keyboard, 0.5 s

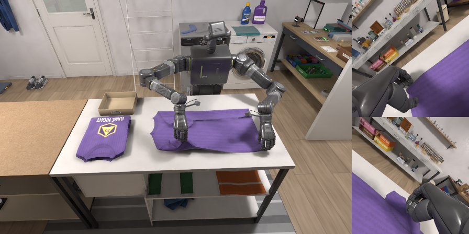R 22 821 772, 1 99 -12, 7 -12 -99, 0, tips 16 44 121, 20 59 125, 4 56 124, -12 54 121, -27 56 109. L 471 902 779, 0 100 -2, -1 2 100, 39, tips 15 -20 124, 21 -74 125, 4 -74 125, -13 -74 122, -28 -76 109. Base. Camera 925, -2 65 76, 100 3 0

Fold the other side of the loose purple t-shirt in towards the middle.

L> f9
